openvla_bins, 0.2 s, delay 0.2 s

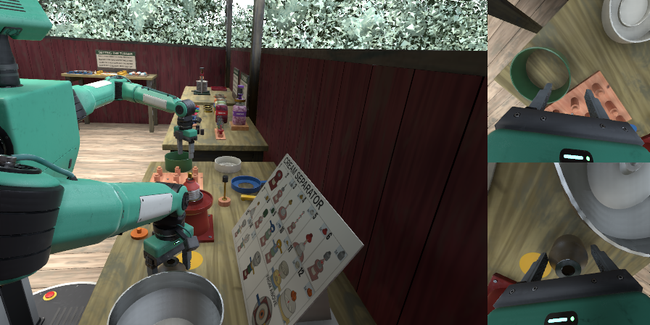R -176 273 700, -5 93 36, -59 26 -76, 87. L -266 -40 1315, -6 93 37, 75 29 -59, 67. Base. Camera 537, 6 -93 -37

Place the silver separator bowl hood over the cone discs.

128 128 128 128 128 128 149 128 128 128 128 128 128 155 128 128 128
